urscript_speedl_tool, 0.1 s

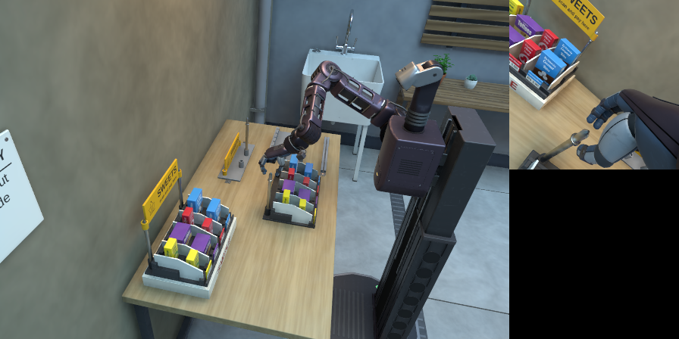R 88 763 1051, -8 100 0, -97 -8 21, 30, tips 13 18 104, 20 61 105, 6 61 105, -8 33 55, -18 32 50. Base. Camera 965, 2 58 81, 100 -4 0

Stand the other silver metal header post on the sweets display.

speedl(in_tool([-0.139, 0.071, -0.059, 0.00, 0.00, 0.00]), a=5)
rq_move(161)
set_thumb([0.000, 0.000, 0.000])
set_index([0.000, 0.000, 0.000])
set_middle([0.000, 0.000, 0.000])
set_ring([0.000, 0.000, 0.000])
set_little([0.000, 0.000, 0.000])
set_base([0.000, 0.000, 0.00])
